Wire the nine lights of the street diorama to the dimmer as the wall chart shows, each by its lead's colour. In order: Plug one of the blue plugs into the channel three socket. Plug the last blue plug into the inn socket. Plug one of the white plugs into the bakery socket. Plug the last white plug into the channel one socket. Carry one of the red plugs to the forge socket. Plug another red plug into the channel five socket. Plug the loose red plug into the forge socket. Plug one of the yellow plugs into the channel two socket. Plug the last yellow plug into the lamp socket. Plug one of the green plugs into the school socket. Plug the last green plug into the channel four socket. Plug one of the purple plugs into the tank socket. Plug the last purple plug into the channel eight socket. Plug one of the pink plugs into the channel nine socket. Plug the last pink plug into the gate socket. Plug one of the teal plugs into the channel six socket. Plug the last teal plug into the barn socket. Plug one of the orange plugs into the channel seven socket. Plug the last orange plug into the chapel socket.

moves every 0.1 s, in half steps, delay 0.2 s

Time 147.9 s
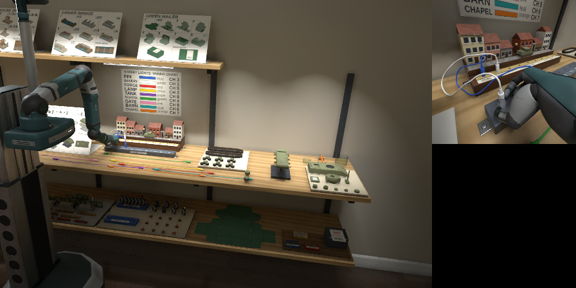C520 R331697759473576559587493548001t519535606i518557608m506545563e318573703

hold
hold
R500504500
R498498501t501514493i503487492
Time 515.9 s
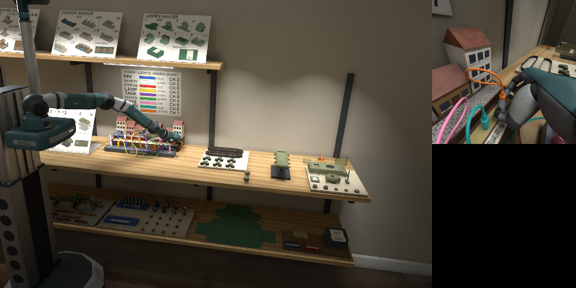C520 R434692770501579562599493508001t519534606i519556607m507545563e352605685

R499518498498500501500
R500518500
R500520500
R499520498
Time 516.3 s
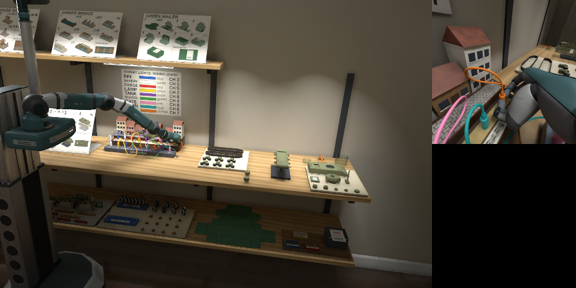C520 R434693770501579562599492508001t520534606i519556607m507545563e352606684

R499520498
R500520500
R498518501
hold
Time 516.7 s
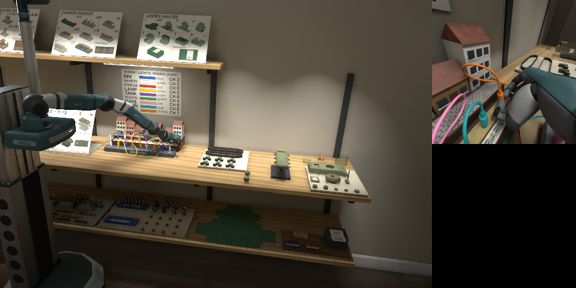C520 R434694770501579562599492508001t520534606i519556607m507545563e352607684

hold
R498508501
R500500500t499514492i502488493
Rt500505498i501495498
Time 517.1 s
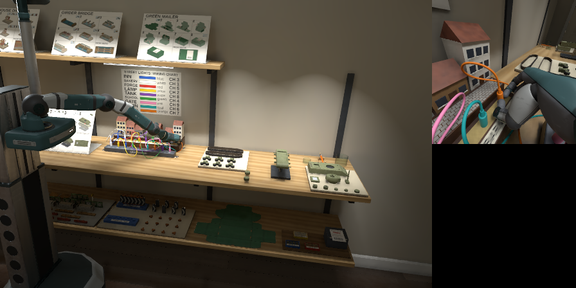C520 R434694770501579562599493508001t520534606i519556607m507545563e352606684

Rt500499500i499501500
R499500503t501496500i498503499
Rt501494500i499505499
R500500500t500493501i499508500m500499505
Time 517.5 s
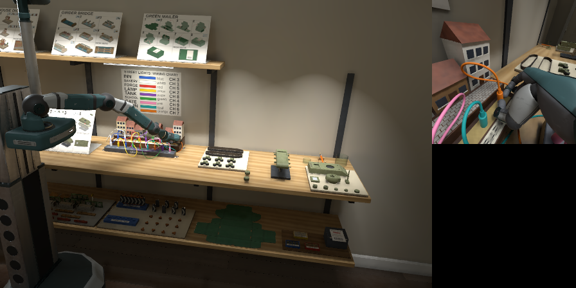C520 R434694770500579561599493508002t519533606i519557607m507545563e352606684

Rt498497500m500500506
Rt498500500i499504501m500500507
R500498500m500500506
R501494497m500499505
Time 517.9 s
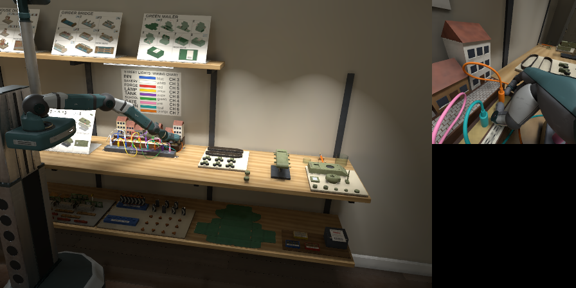C520 R434694770500579561599493508011t518528606i518565607m507544569e352606684

R500490494
hold
hold
hold
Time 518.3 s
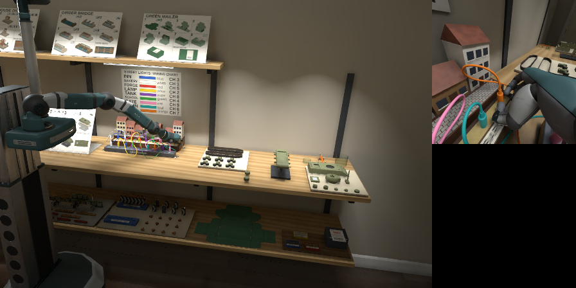C520 R434693769501579561599493508010t518529606i518565607m507543573e352604684

R500496504501502504500
R498494507500502506500
R499492509500502506500
R498494507500502506500
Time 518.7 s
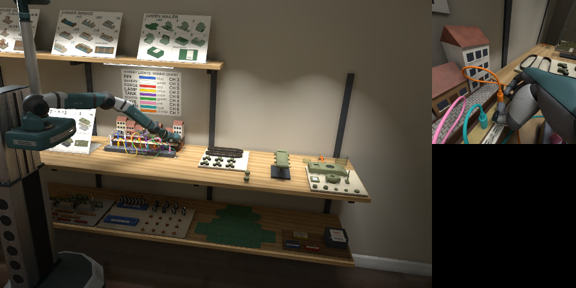C520 R434692770499579561600495507010t518529606i518565607m507543574e352604685

R500496504
hold
hold
Rt500505500i501495500
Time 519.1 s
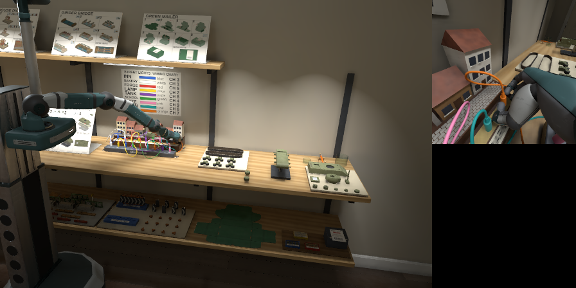C520 R434691771498579561600498506010t518529606i518565607m507543574e352604685

hold
hold
Ri500495500
Ri500496500
Rt500501500i500495500
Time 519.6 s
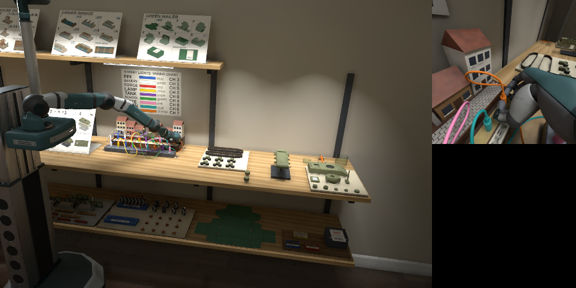C520 R434691771498579561600498506003t518533606i518560607m507543574e352604685

Rt500501498i500498498
Rt501508495i502492495m500500498
Rt502515491i503487491m500500497
Rt502516491i503486491m500500497
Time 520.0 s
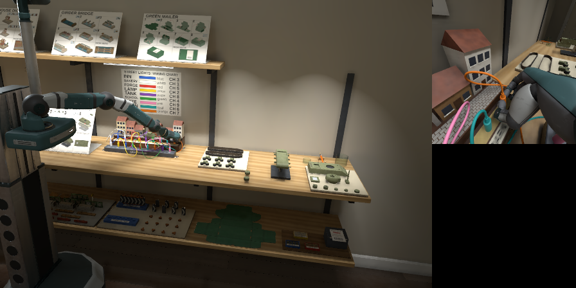C520 R434691771498579561600498506002t518533606i518558608m507543574e352604685

Rt502517491i503483490m500500497
Rm500500497
Rt502517490m500500497
Rt502518490m500500497
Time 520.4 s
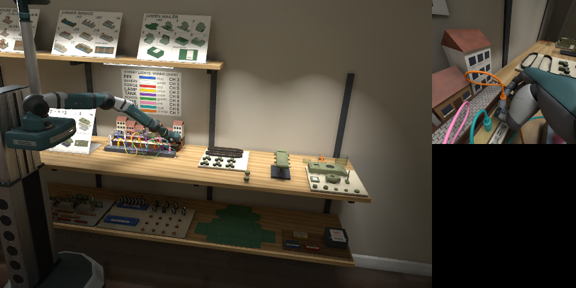C520 R434691771498579561600498506001t518534606i519557608m507543570e352604685

hold
Rm500500497
R500506500
R501510497
R501514497i503483488m500501498
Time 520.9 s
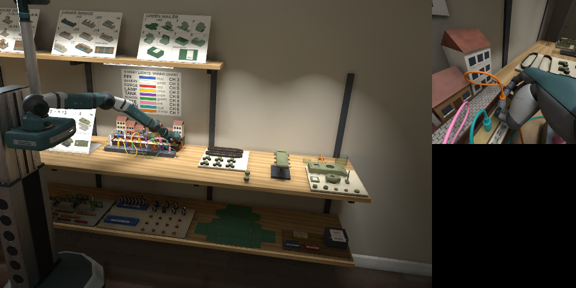C520 R434691771498579561600498506001t518535606i519557608m507543566e352604685

R501516497
R499518498
R499520498
R499522498
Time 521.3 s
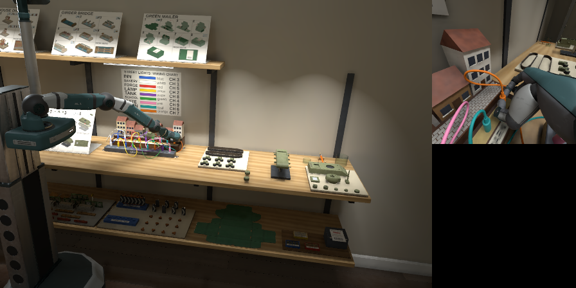C520 R434692771498579562600497506001t519534606i519557608m507544563e352605685

R499522498
R499522498
hold
R497522499
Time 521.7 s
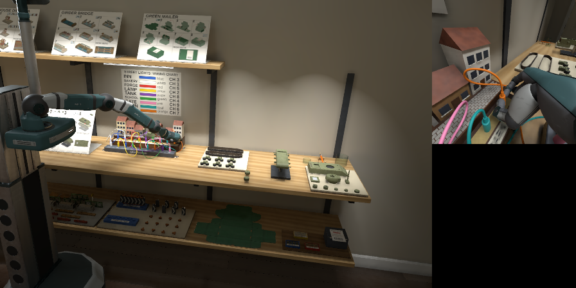C520 R434692771499579562600497506001t521534606i519557607m507544563e352607684

hold
hold
hold
R499520498
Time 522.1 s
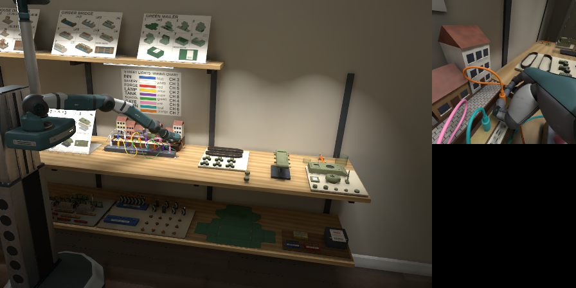C520 R434693771499579562600497506001t522534606i519557607m507544563e352607684

R499522498
Rt497518490i503484491m500501499
hold
R497522497
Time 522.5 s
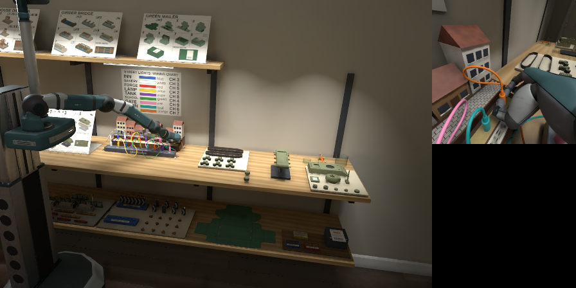C520 R434693771499579562600497506001t522534606i519557607m507544563e352608684

hold
hold
R497526497t499518489
R497528497
R497528497499500503500
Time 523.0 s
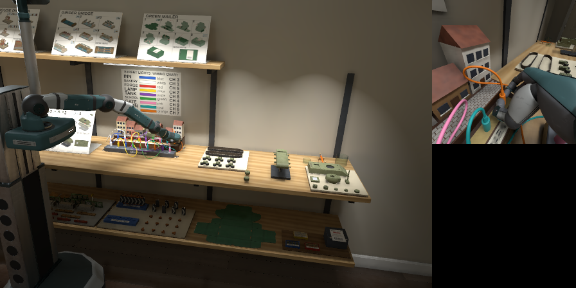C520 R434693771499578562600497506002t521534606i519557607m507545562e352608684

hold
hold
Rt497516491i504484490
R497518499
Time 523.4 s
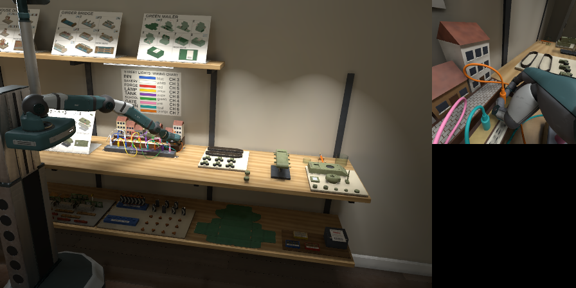C520 R434694771499578562600497506001t523535605i519557607m507545562e352609684

R497510499
R498502501t498514493i503486491
R499500503t498506497i501493497
Rt500499500i500501500
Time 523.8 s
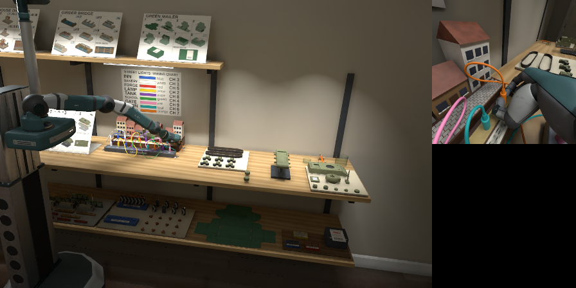C520 R434694771498579562600497506001t523535605i519557607m507545562e352608684

Rt501497500i500503500
Rt501495500i500505499
Rt498493502i499507500m500499504
Rt496494501m500498507
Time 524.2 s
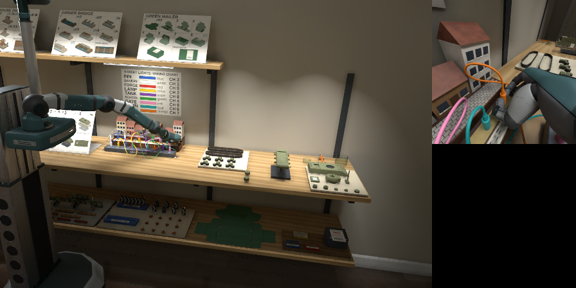C520 R434694771498579562600498506003t523533605i518559607m507545562e352608685

Rt495498501m500499508
R499498498m500499507
R500496496t498502500m500500505
R500492494
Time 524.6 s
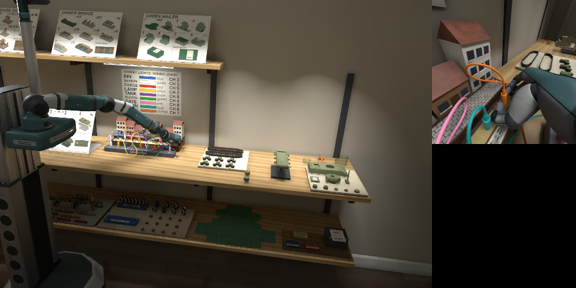C520 R434694771498579562600498506012t519527607i518565607m507543570e352608685

R500492496t499501500m500500502
hold
R500500500500500500500
hold
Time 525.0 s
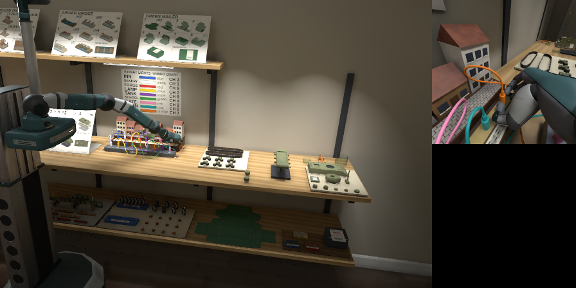C520 R434693770498579562600498506010t518529607i518565607m507543574e352606684

hold
R498496501
R499492503t500503500i500497501
R499492503t500505500i500495501
Ri501495500
Ri501494500
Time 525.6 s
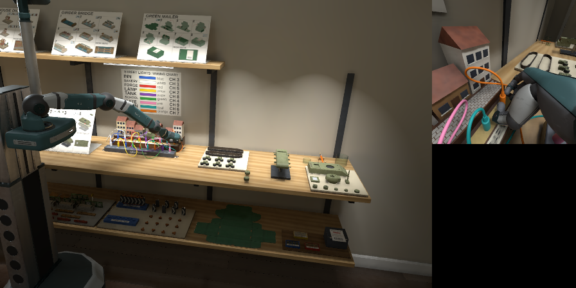C520 R434692771498579562600498506008t518530607i518564608m507543574e352605685

Ri501494500
Rt500501500
Rt500499499i500498499
Rt501507495i501493494m500500498
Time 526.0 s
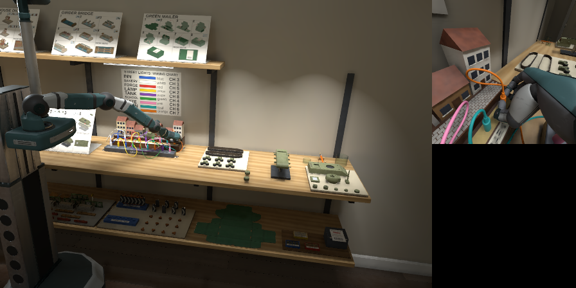C520 R434692771498579562600498506002t517533607i519558609m507543574e352605685

Rt502514491i503487490m500500497
Rt502517490i503485489m500500497
R500498500t502516491i503485490m500500497
Rt502518490i504483489m500500497
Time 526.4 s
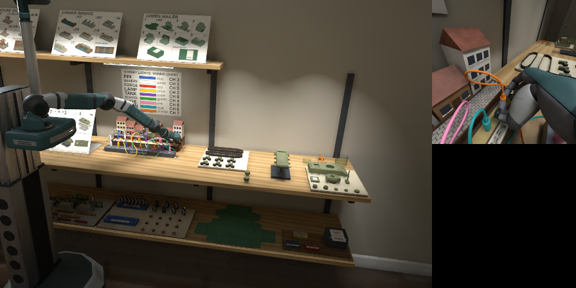C520 R434692771498579562600498506001t518534606i518557607m507543572e352605685

Rm500500497
Rm500500497
hold
Rm500500497
